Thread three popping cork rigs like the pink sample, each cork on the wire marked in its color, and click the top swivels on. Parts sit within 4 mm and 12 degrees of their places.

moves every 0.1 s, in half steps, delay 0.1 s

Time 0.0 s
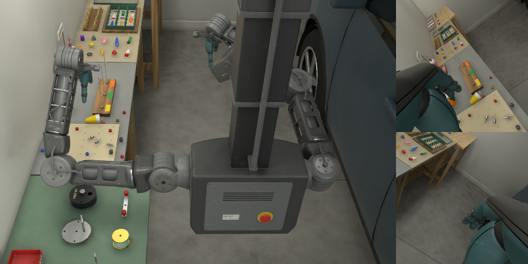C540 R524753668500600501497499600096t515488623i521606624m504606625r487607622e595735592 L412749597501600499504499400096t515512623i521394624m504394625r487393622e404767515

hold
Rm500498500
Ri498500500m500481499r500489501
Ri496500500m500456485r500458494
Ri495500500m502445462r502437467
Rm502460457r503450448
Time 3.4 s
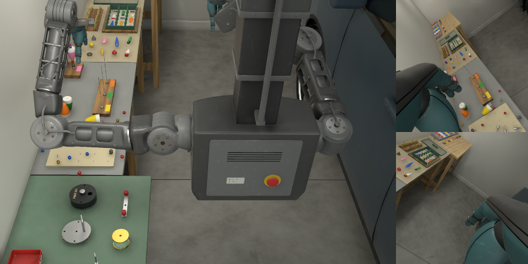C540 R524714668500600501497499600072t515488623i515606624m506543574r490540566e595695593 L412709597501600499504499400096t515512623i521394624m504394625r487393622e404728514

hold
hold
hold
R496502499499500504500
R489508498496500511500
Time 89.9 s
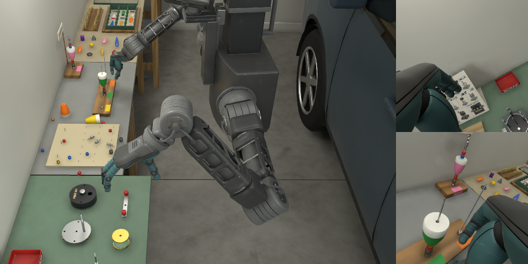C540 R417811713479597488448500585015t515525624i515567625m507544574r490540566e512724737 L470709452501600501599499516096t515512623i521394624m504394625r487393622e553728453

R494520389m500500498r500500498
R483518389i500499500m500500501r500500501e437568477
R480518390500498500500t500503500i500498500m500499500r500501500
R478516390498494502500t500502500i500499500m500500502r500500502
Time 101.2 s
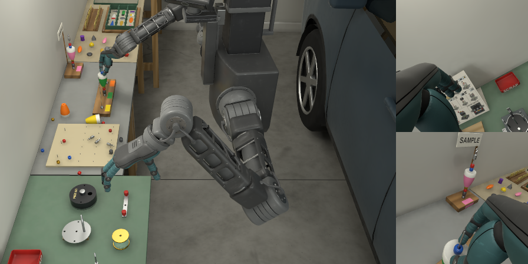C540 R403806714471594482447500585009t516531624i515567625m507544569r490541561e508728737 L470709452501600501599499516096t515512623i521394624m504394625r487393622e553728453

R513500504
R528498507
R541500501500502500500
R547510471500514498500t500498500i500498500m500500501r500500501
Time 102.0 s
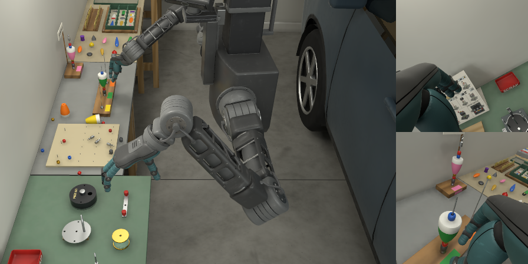C540 R416810704471595486460501592010t515530624i515566625m507543571r490540564e508729737 L470709452501600501599499516096t515512623i521394624m504394625r487393622e553728453

R516532397503532493500m499500502
R513530396503530495500m500500502
R518532397501530496500
R518532399501532494500
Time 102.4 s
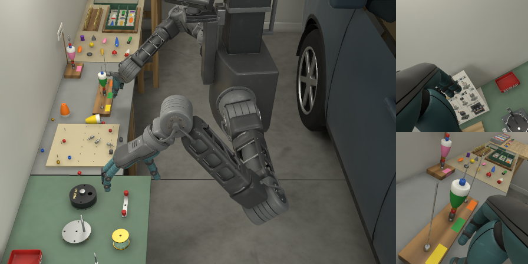C540 R419816683472596494482501598011t515529624i515566625m506543573r490540566e492746729 L470709452501600501599499516096t515512623i521394624m504394625r487393622e553727453

R518532399501532494500e430576421
R520534399501532494500e434564417
R523536404501528496500e426530418
R516536424502518498500e439512432
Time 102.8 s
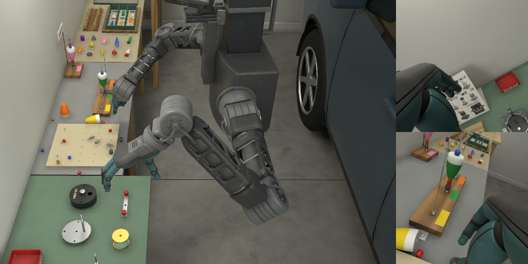C540 R424823662474597501505501600011t515529624i515565625m507543574r490540566e478762713 L470709452501600501599499516096t515512623i521394624m504394625r487393622e553727453

R505534448502508498500
R501532471
R500524488
R498512498
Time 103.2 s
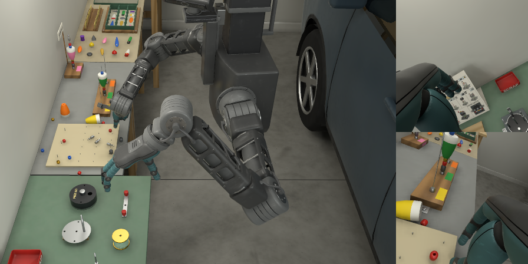C540 R426830650476597504514499599011t515529624i515565625m507543574r490540566e469765702 L470709452501600501599499516096t515512623i521394624m504394625r487393622e553728453

R498504500
hold
hold
R490504502
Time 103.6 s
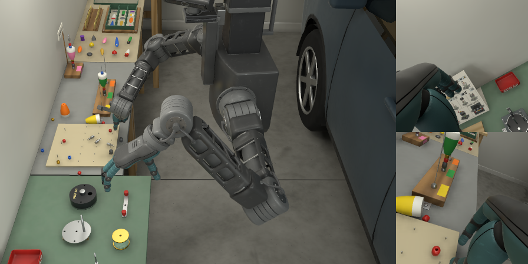C540 R426832650477597504514500599011t515529624i515565625m507543574r490540566e469766701 L470709452501600501599499516096t515512623i521394624m504394625r487393622e553728453

R480510504
R467518506500500502500
R463526507
R472528505
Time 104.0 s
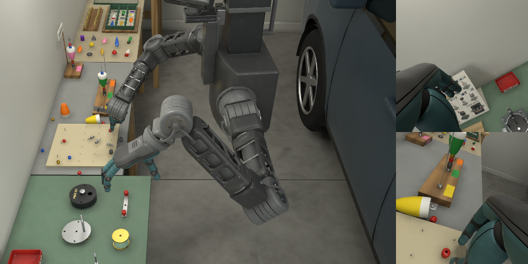C540 R421835651476597504514500599011t515529624i515565625m507543574r490540566e469766700 L470709452501600501599499516096t515512623i521394624m504394625r487393622e553728453

R486524503
R496516501
R498510500498502500500
hold
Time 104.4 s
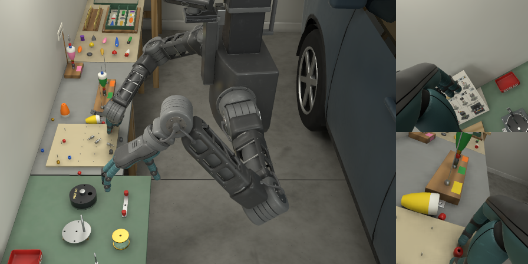C540 R418839651476597504514500599011t515529624i515565625m507543574r490540566e468768698 L470709452501600501599499516096t515512623i521394624m504394625r487393622e553728453

hold
hold
Rt500504500i501495500
hold
Ri500495500
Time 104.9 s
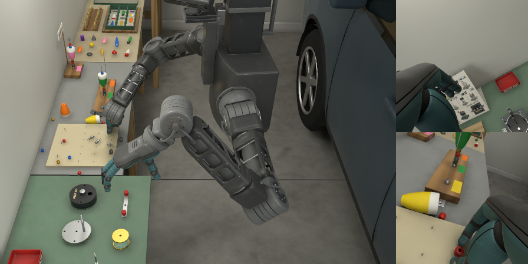C540 R418839651476597503515500599008t515531624i516564626m507543574r490540566e468768698 L470709452501600501599499516096t515512623i521394624m504394625r487393622e553728453

Rt499503500i500495500
Ri500495500
Rt500503501i501494500
Rt501501500i501496499
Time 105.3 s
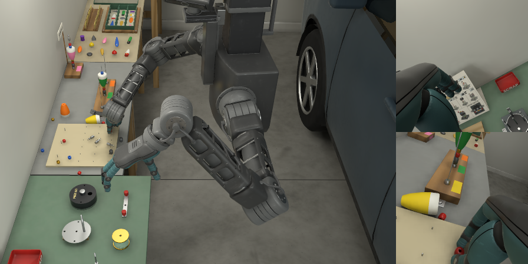C540 R418839651476597503515500599004t515533624i515560626m507543574r490540566e468768698 L470709452501600501599499516096t515512623i521394624m504394625r487393622e553728453

Rt501503499i501496498m500500498r500500498
Rm500500497r500500497
hold
Rt500502499m500500498r500500498
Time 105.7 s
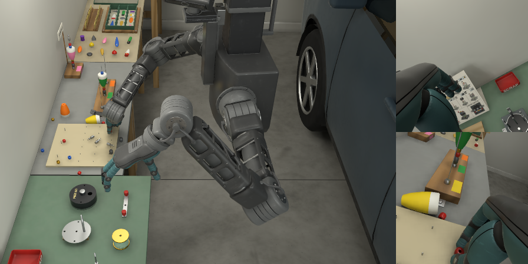C540 R418839651476597503515500599003t515533624i516559625m507543572r490541563e468768698 L470709452501600501599499516096t515512623i521394624m504394625r487393622e553728453

hold
hold
R500494502
R501484508500498500500
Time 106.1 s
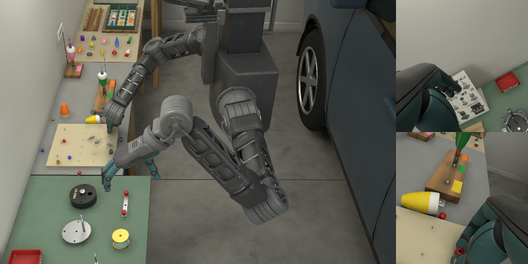C540 R418839651476597503515500599003t515533624i516558625m507543570r490541562e469768698 L470709452501600501599499516096t515512623i521394624m504394625r487393622e553728453

R499470518500494500500
R496458531500490500500
R490446557500482500500e519452559
R487442582500472500500e535436579
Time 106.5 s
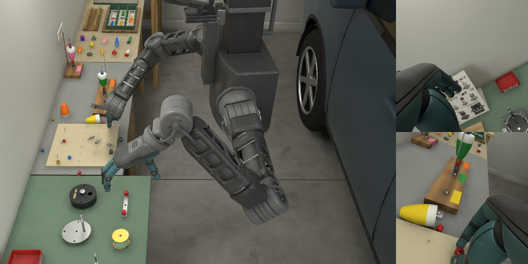C540 R417832656476597502509501600003t515533624i516558625m507543570r490541562e470765703 L470709451500600501599499516096t515512623i521394624m504394625r487393622e553728453

R488440598500468500500t501504499m500500499e551428586
R492444601500468500500
R494444599500468500500
R494444601500466500500
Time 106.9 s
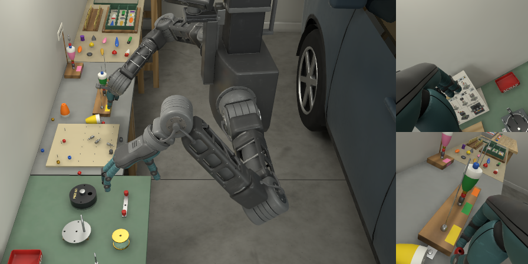C540 R415820675476597496487500599003t515533624i516558625m507544570r490541562e479751720 L470709452500600501599499516096t515512623i521394624m504394625r487393622e553728453

R494444601500466500500
R496442600500468502500
R496440596500468502500
R493438595500468500500
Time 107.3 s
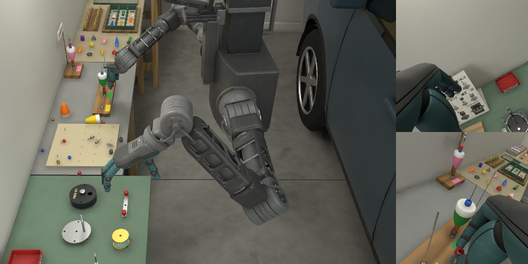C540 R414808696477597491464500593003t516533624i516558625m507544570r490541562e497736733 L470709452500600501599499516096t515512623i521394624m504394625r487393622e553728453

R491434591500474500500
R485432586500480500500
R479440565
R473454542500496500500
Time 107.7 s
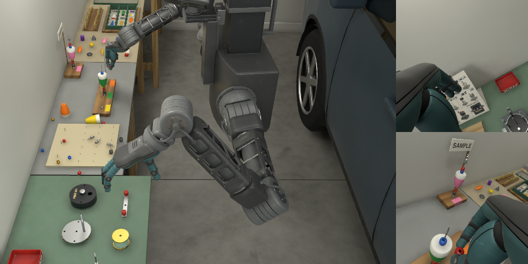C540 R411795714479597487448500585003t516533624i516558625m507544570r490541562e513724737 L470709452500600501599499516096t515512623i521394624m504394625r487393622e553728453

R475476517
R478490502
R489498496
hold
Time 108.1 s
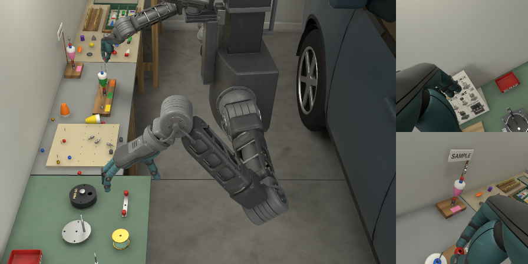C540 R407790717479597487447500585003t516533624i516558625m507544570r490541562e513724737 L470709452501600501599499516096t515512623i521394624m504394625r487393622e553728453

hold
R493500495
R486502490
R479506486
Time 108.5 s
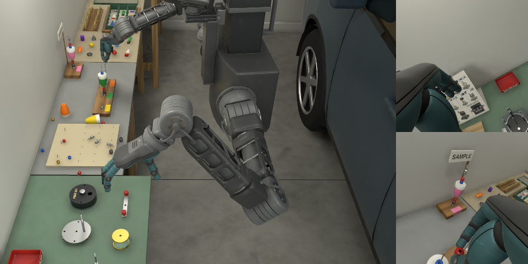C540 R406790717479597487447500585003t516533624i516558625m507544570r490541562e512725737 L470709452501600501599499516096t515512623i521394624m504394625r487393622e553728453

R479510484
R486512488
R493510495
R500510500
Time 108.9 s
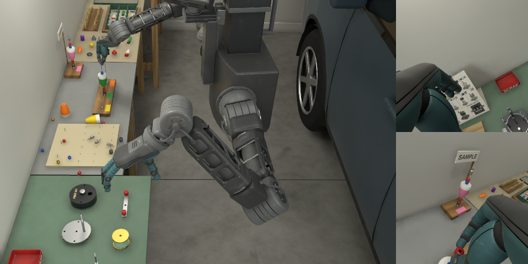C540 R402792714479597487447500585003t516533624i516558625m507544570r490541562e507727736 L470709451501600501599499516096t515512623i521394624m504394625r487393622e553728453

R500512500
R500514500
R500514500
R502510500
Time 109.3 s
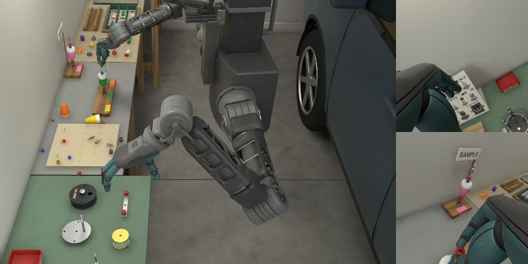C540 R402794714479597487447500585003t516533624i516559625m507544570r490541562e507728736 L470709452501600501599499516096t515512623i521394624m504394625r487393622e553728453

hold
R500502498
hold
R500502500
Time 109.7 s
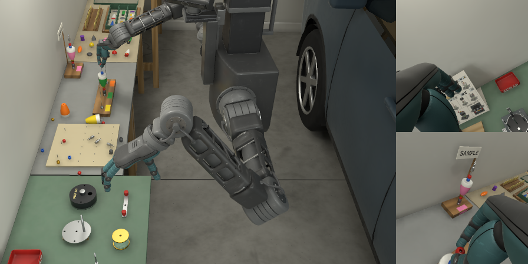C540 R402795714479597487447500585002t516534624i516559625m507544570r490541562e507728736 L470709452501600501599499516096t515512623i521394624m504394625r487393622e553728453

R500510500
R502522500
R500530498
R500532498
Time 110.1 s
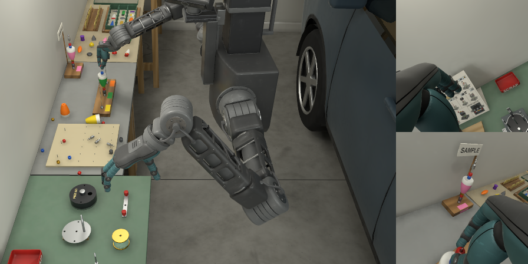C540 R402798714479597487447500585002t516534624i516559625m507544570r490541562e506728736 L470709452501600501599499516096t515512623i521394624m504394625r487393622e553728453

R500526500
R502518500
hold
hold
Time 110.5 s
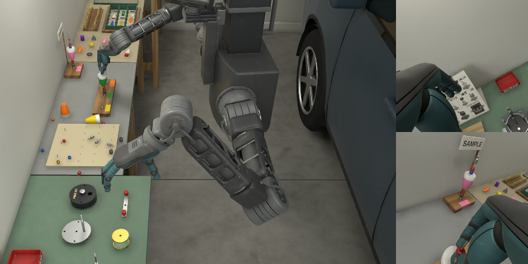C540 R402803714479597487447500585002t516534624i516559625m507544570r490541562e505730736 L470709452501600501599499516096t515512623i521394624m504394625r487393622e553728453

hold
Rt500501500i500498500
Rt500499500i500499500
Rt500498500i500502500
Rt500496500i500504500
hold
Rt500498500i499504500
Rt500499500m500500502r500500502
